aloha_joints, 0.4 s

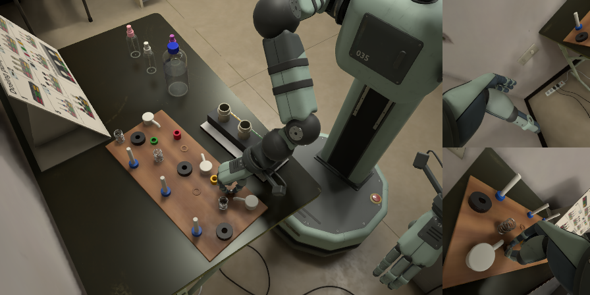R joints 111 -8 46 86 69 4 41, 535 -68 24, 0 0 -100, 77 -64 0, 3, tips 12 27 105, 13 49 106, 6 37 62, -9 34 55. L joints 151 55 43 120 60 1 -31, 486 282 215, 0 0 -100, -100 0 0, 81, tips 13 10 103, 18 -89 104, 3 -89 105, -11 -90 102. Torso joints 631. Base. Camera 845 209 827, -39 -40 -83, -73 69 1
[2.639, 0.961, 0.750, 2.086, 1.050, 0.014, -0.548, 1.00, 0.013, 0.010, 0.103, 0.018, -0.089, 0.104, 0.003, -0.089, 0.105, -0.011, -0.090, 0.102, 1.935, -0.146, 0.796, 1.502, 1.209, 0.065, 0.724, 0.04, 0.012, 0.027, 0.105, 0.013, 0.049, 0.106, 0.006, 0.037, 0.062, -0.009, 0.034, 0.055, 0.631, 0.000, 0.000, 0.000]

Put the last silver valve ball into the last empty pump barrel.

[2.639, 0.961, 0.750, 2.086, 1.050, 0.014, -0.548, 1.00, 0.013, 0.010, 0.103, 0.018, -0.089, 0.104, 0.003, -0.089, 0.105, -0.011, -0.090, 0.102, 1.941, -0.143, 0.799, 1.506, 1.210, 0.061, 0.722, 0.00, 0.013, 0.030, 0.104, 0.013, 0.045, 0.104, 0.006, 0.037, 0.060, -0.009, 0.034, 0.054, 0.631, 0.000, 0.000, 0.000]
